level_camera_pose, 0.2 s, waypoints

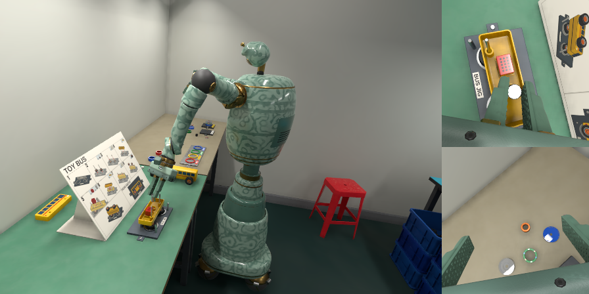R -195 393 2059, -51 77 39, 61 0 79, 110. L -203 602 924, -27 86 -43, -85 -1 52, 17. Base. Camera 720, 4 37 93, 99 -12 0
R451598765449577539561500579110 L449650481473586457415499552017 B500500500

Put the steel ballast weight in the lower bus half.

L449654481473586457415499552011 B500500501
